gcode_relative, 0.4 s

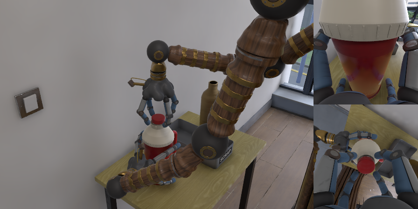R 533 299 312, 0 0 -100, 5 -100 0, 77, tips 0 -49 178, 49 0 179, 0 49 178, -49 0 178. L 533 300 112, 48 -86 -18, -55 -46 70, 195, tips 0 122 172, 120 0 172, 0 -120 172, -120 0 173. Base. Camera -392 788 981, 77 -40 -50, -47 -88 -1

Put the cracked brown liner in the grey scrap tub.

T1 G91 G1 X-0.3 Y-0.8 Z6.5 A0.0 B0.0 C0.0 S77.7
T2 G91 G1 X-2.3 Y3.7 Z2.9
T2 M100 (thumb) 0.0 -1.7 0.5
